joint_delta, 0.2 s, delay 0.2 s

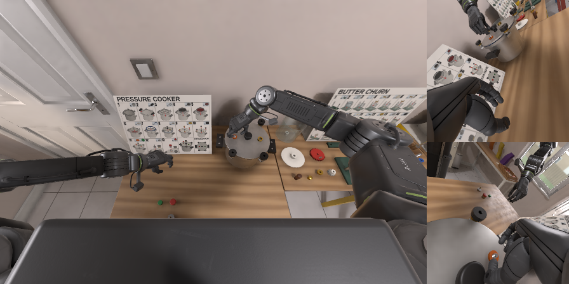R joints 66 40 -79 90 106 -68 -70, 474 -102 165, 1 0 -100, -34 94 0, 18, tips 14 18 91, 14 61 91, 5 37 62, -8 34 55, -18 33 50. L joints 83 76 -126 136 28 -31 42, 339 197 130, 0 0 -100, -70 72 0, 26, tips 13 -22 104, 20 -59 105, 5 -62 105, -8 -34 55, -18 -33 50. Torso joints 871. Base. Head 0 58. Camera 124 1 677, 53 0 -85, 0 -100 0

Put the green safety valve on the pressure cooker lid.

R478670525675490562618501t500500500i500500500m500500500r500500500l500500500 L313574489502201571606506t500505501i500498501m500500501r500500501l501500500 B500500500
